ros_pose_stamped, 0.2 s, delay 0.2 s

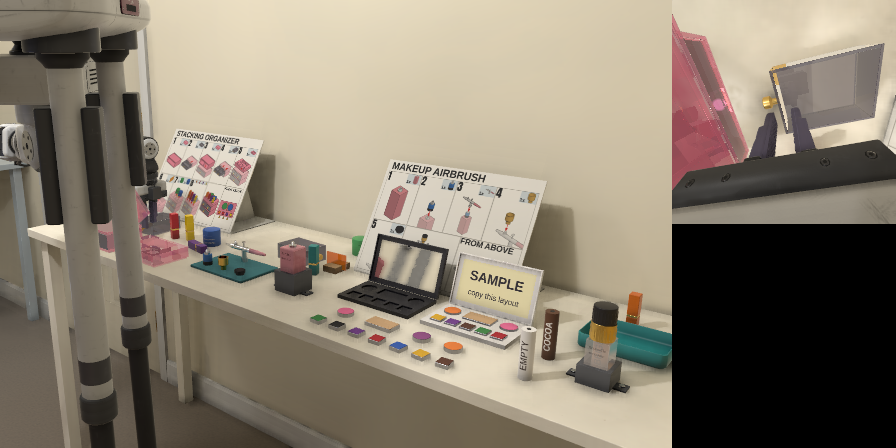R 799 -62 838, 0 0 -100, 77 -64 0, 20. Base. Camera -1147 -452 1364, 96 -8 -27, -8 -100 1
pose: {position: {x: 0.7994, y: -0.0618, z: 0.8380}, orientation: {x: -0.905, y: -0.426, z: 0.001, w: 0.000}}
gripper: {position: 0.0203}
base: {forward: 0.0000, left: 0.0000, turn_left: 0.000}

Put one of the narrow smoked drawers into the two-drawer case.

pose: {position: {x: 0.7994, y: -0.0617, z: 0.8205}, orientation: {x: -0.905, y: -0.426, z: 0.000, w: -0.001}}
base: {forward: 0.0000, left: -0.0001, turn_left: 0.000}
